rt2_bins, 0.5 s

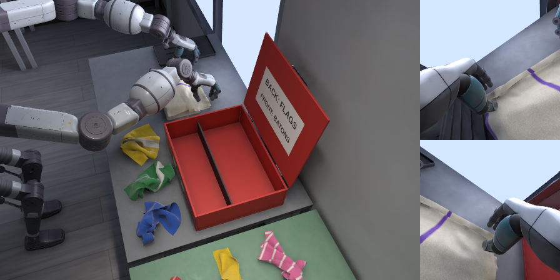R 1006 -64 39, 0 0 -100, 100 1 0, 42, tips 22 27 153, 29 89 155, 6 90 155. L 998 203 38, -1 1 -100, -100 1 1, 42, tips 22 -27 153, 30 -89 155, 6 -89 154. Base. Camera 635 -1239 1254, 20 59 -78, 95 -32 0

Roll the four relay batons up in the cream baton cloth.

0 130 129 116 127 127 128 164 128 128 128 128 128 128 128 128 128 128 128 115 129 127 128 164 128 128 128 128 128 128 128 128 128 128 128 128
